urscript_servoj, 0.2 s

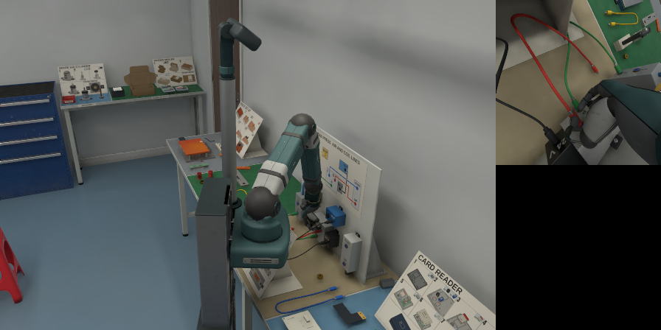R joints -62 54 105 11 -64, 302 408 957, 42 -36 -83, -42 74 -53, 9, tips 20 30 106, 18 64 107, 7 45 63. Torso joints 859. Base. Camera 61 -1189 2063, -4 90 -44, 100 4 0
servoj([-1.0854, 0.9436, 1.8302, 0.1855, -1.1092])
rq_move(230)
set_thumb([0.020, 0.030, 0.106])
set_index([0.018, 0.064, 0.107])
set_middle([0.007, 0.045, 0.063])
set_torso([0.859])
set_base([0.000, 0.000, 0.0000])

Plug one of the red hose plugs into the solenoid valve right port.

servoj([-1.1358, 0.8486, 1.8928, 0.1720, -1.0616])
rq_move(218)
set_thumb([0.018, 0.027, 0.107])
set_index([0.017, 0.067, 0.107])
set_middle([0.007, 0.043, 0.070])
set_base([0.000, 0.000, -0.0006])
